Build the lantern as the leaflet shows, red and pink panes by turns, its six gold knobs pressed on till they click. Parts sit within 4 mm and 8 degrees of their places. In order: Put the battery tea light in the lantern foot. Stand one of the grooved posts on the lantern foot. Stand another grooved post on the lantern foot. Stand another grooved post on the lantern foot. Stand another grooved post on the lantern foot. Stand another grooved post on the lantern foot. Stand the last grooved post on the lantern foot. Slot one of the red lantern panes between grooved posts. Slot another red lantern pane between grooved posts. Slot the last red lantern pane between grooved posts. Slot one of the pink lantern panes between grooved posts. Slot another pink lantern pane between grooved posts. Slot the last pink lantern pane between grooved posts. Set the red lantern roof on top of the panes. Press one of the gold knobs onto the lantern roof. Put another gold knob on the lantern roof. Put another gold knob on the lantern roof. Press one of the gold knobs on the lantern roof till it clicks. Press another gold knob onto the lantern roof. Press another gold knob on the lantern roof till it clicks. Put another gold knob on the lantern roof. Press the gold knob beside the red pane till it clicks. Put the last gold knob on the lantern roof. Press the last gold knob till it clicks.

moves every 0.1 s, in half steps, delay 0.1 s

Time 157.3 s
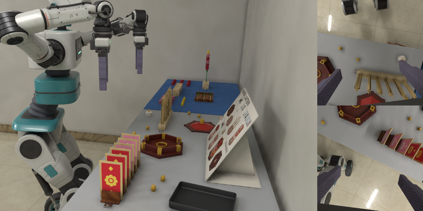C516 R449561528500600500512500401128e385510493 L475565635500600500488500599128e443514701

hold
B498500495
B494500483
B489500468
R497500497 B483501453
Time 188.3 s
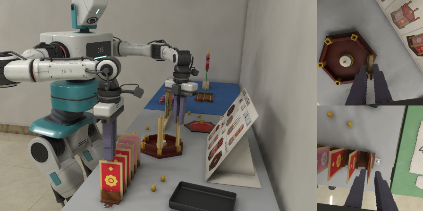C516 R465601461500600500481500402020e390538468 L522603549500600500580500440013e501537621

hold
L500504500500500500515
hold
hold
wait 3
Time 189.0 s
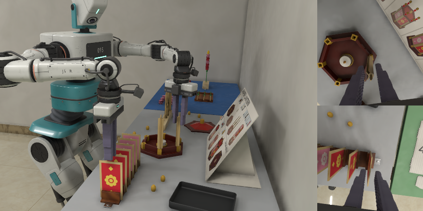C516 R465601461500600500481500402020e390538468 L522604549500600500580500440028e502538621

L500494500
L500470500
L500442500
L501420502500496500500
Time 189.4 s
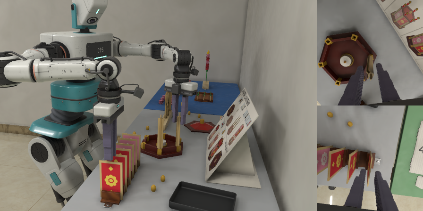C516 R465601461500600500481500402020e390538468 L522601549500600500580500440028e501536621

L498412512500492500504
L494438543500488500500
L492472578500488500500e537484587
L492494598501488502500
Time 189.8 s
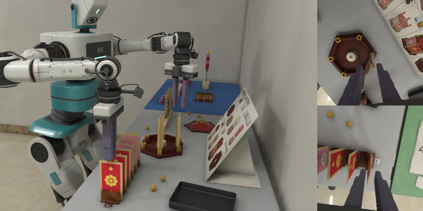C516 R465601461500600500481500402020e390538468 L522585553501600500583500445032e503529625

L488504604501486502500
L487510602501486502500
L489510601501488502500
L488508604503488501500e504504602
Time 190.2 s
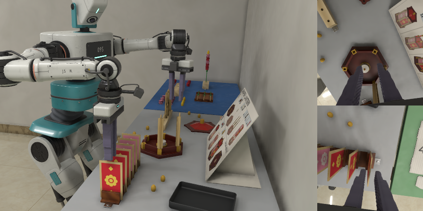C516 R465601461500600500481500402020e390538468 L520585575501600499588499453032e510529649

L488508604503488501500e497502600
L487508602501486502500e490504599
L487510602501486502500
L488510604501488502500
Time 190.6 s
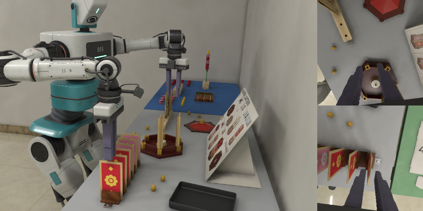C516 R465601461500600500481500402020e390538468 L517586597501600499592499462032e509530671

L489508603501488504500
L489506601503488503500
L486508600503488501500
L486508600500488500500
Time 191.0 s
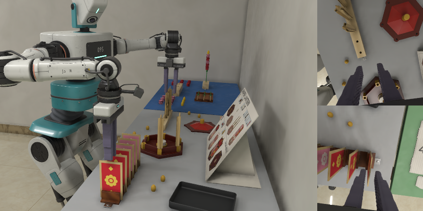C516 R465601461500600500481500402020e390538468 L515588617500600499595500470032e503533693

L490506599501488502500
L492504583503490501500
L492504561503492501500
L496502534
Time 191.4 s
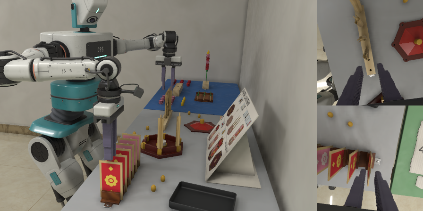C516 R465601461500600500481500402020e390538468 L513589640500600500598500479032e491535711

hold
hold
hold
L500520500
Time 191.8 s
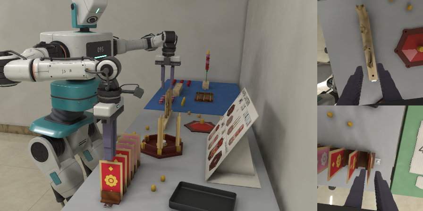C516 R465601461500600500481500402020e390538468 L512589644500600500598500481032e488536714

L499542498
L499556498e495508504
L500558500
L501548502
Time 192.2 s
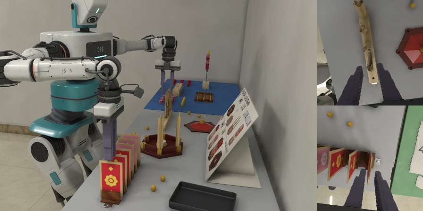C516 R465601461500600500481500402020e390538468 L512597644500600500598501481032e487537714

L500536500
L500518500
hold
hold
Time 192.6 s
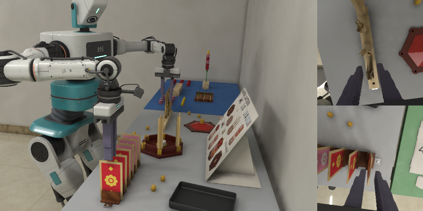C516 R465601461500600500481500402020e390538468 L512605644500600500598500481032e487539714

L500500500500500500468
hold
hold
hold
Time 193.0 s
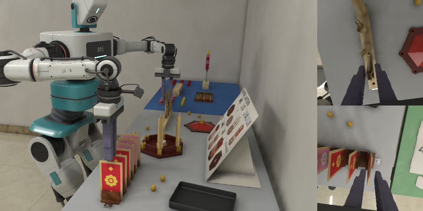C516 R465601461500600500481500402020e390538468 L512605644500600500598500481022e487539714

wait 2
L500494500
L500472500
L499450498
L497442486500496500500
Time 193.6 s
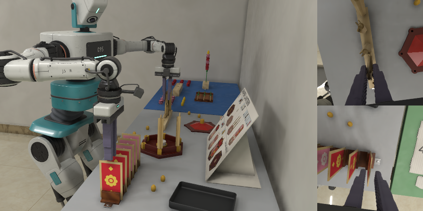C516 R465601461500600500481500402020e390538468 L512603644500600500598500481013e487539714

L492448469500490500500
L484470438500484500500
L476492408500482500500e558486430
L471502395500482500500
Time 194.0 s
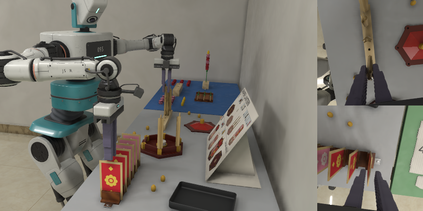C516 R465601461500600499481499402020e390538468 L510592637500600500599500488013e492536709

L470502393500482500500
L471502395498480501500
L471504395498480501500
L471504395498480501500e532490401
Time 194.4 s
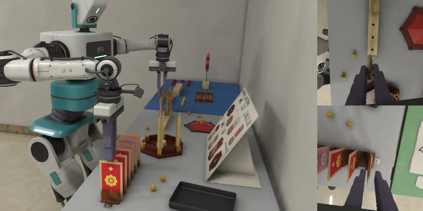C516 R465601461500600499481499402020e390538468 L504593614500600501600500502013e505534688

L471502395497482499500
L471502395497482499500
L471502395498480501500
L472502397498480501500
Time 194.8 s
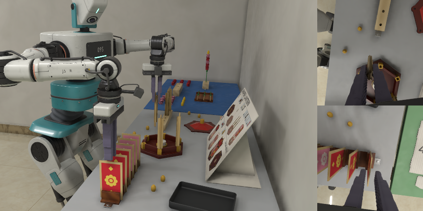C516 R465601461500600499481499402020e390538468 L497593591500600501599500516013e510532664

L472502397499482498500
L471502395499482498500e483492397
L473502399497482499500e475492400
L477502415497484499500e475496422
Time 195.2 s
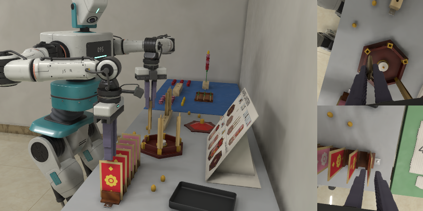C516 R465601461500600499481499402020e390538468 L491594568500600501595500531013e508531640

L482502434498488501500e477500438
L492500462498494501500
hold
hold
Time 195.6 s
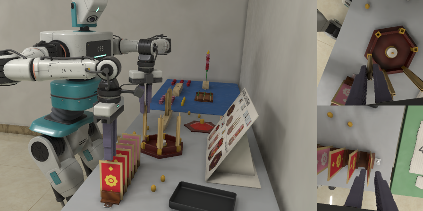C516 R465601461500600499481500402020e390537468 L487594553500600501592500539013e504531626

hold
L500510500
L500522500
L501530502
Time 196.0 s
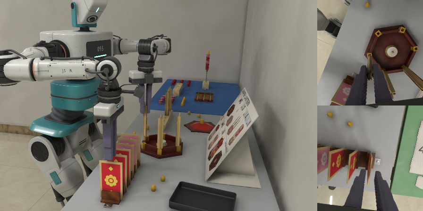C516 R465601461500600500481500402020e390537468 L487594553500600500592500539013e504531626

L501532502
L500532500
L500528500
L500516500
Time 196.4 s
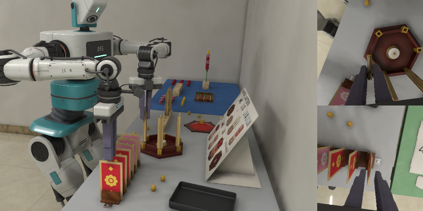C516 R465601461500600500481500402020e390537468 L487602553500600500592500539013e504535626

hold
hold
L500502500500500500515
hold
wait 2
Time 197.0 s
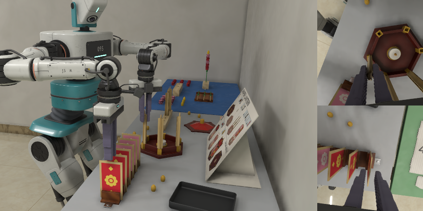C516 R465601461500600500481500402020e390537468 L487604553500600500592500539013e504536626

hold
hold
L500482500
L500452500
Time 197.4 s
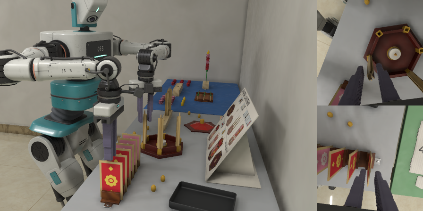C516 R465601461500600500481500402020e390537468 L487604553500600500592500539028e504536626

L501424504500494500500
L502408510500486500500e497444510
L510422535500478500504e507452534
L521460574500474500500
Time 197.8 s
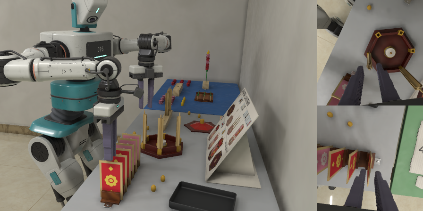C516 R465601461500600500481500402020e390538468 L487587555500600500589500546028e504528627

L527492599500474500500
L528506607501474502500
L527508606503472501500
L527508606503472501500e507504605
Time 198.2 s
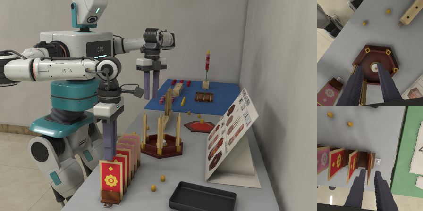C516 R465601461500600500481500402020e390538468 L493585576500600499578500563032e509527646

L526508608503474501500e499502610
L528508607500474500500
L528506607502472499500
L527506606503472501500
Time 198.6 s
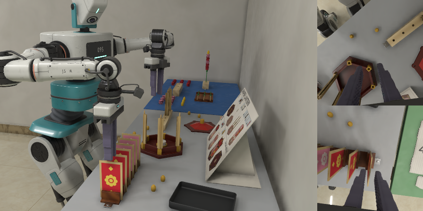C516 R465601461500600500481500402020e390538468 L499586600500600499563501577032e509528671

L527508606503474501500
L527508606503474501500
L527506606502474499500
L527506606500474500500
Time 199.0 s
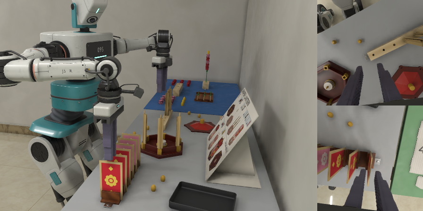C516 R465601461500600500481500402020e390538468 L504587620500600500548500588032e502532694

L528506607500472500500
L530506607502472499500e432508577
L525506595503476501500e439504559
L520506578503480501500
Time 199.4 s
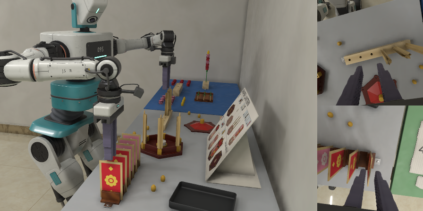C516 R465601461500600500481500402020e390538468 L511589643500600499529501596032e487535714

L514504552502486499500
L507500523
hold
hold
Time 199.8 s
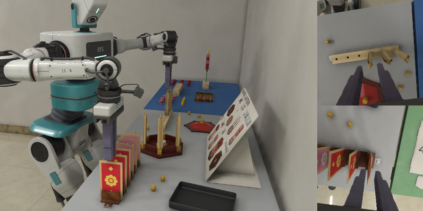C516 R465601461500600500481500402020e390538468 L514589655500600500519500598032e479536721

hold
L500520500
L500540500500498500500
L500554500
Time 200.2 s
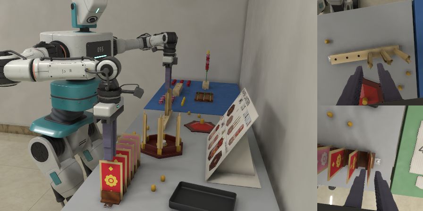C516 R465601461500600500481500402020e390538468 L514592655500600500519500598032e479536721

L500558500
L500550500
L500536500
L500518500
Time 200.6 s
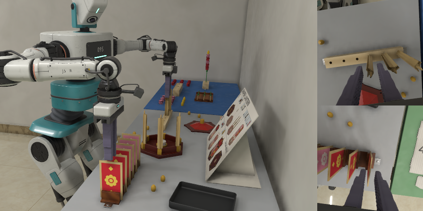C516 R465601461500600500481500402020e390538468 L514604655500600500518500598032e479538721

hold
L500500500
L500500500500500500468
hold
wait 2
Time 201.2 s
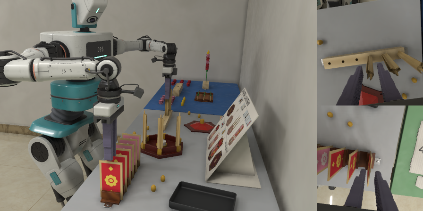C516 R465601461500600500481500402020e390538468 L514605655500600500518500598032e479539721

hold
hold
L500496500
L500476500
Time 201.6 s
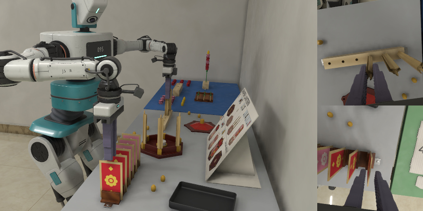C516 R465601461500600500481500402020e390538468 L514605655500600500518500598013e479539721

L499452498
L499438496
L499438487
L497460456500498500500
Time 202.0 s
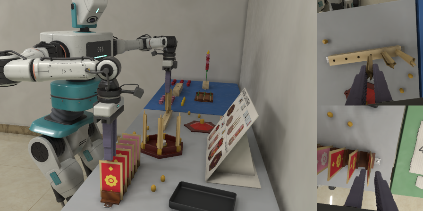C516 R465601461500600500481500402020e390538468 L514594654500600500518500598013e479537721

L495486422e557482449
L494500403500498500500
L492504400
L492506400498496501500
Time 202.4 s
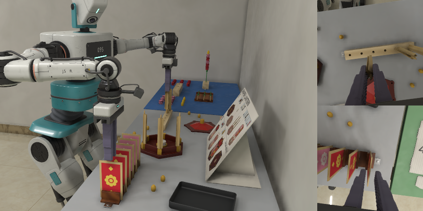C516 R465601461500600499481499402020e390538468 L513591637500600501517499599013e490534711

L494506399
L493506397
L492506398500498500500
L492504400
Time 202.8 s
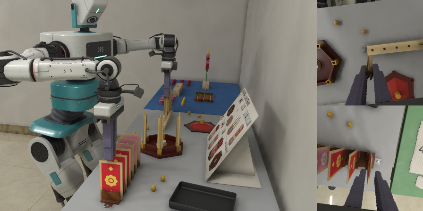C516 R465601461500600499481499402020e390538468 L511592615500600501515499599013e503533692

L493504402497496499500e528494407
L493506402e520494410
L494506403497498499500e514496411
L495504418e508498422
